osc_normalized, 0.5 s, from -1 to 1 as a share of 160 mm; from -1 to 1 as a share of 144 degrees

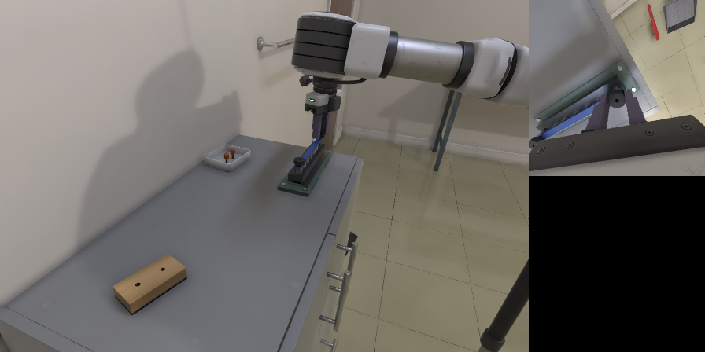R 693 -160 76, 0 0 -100, -13 -99 0, 27. Base. Camera 322 676 419, 49 -73 -48, -82 -57 3

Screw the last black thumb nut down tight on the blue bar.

[-0.002, -0.005, 0.000, 0.001, -0.002, -0.242, 1.00, 0.000, 0.000, 0.000]
